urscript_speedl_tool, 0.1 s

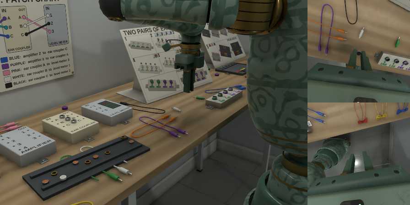R 605 212 1282, -1 100 0, 62 1 78, 25. L 117 311 971, -1 100 -2, 62 2 78, 13. Base. Camera 405, 0 35 94, 100 0 0

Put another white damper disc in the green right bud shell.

speedl(in_tool([0.000, 0.000, 0.000, 0.00, 0.00, 0.00]), a=5) # right
rq_move(198) # right
speedl(in_tool([-0.036, 0.244, 0.003, 0.00, 0.00, 0.00]), a=5) # left
rq_move(227) # left
set_base([0.000, 0.000, 0.00])
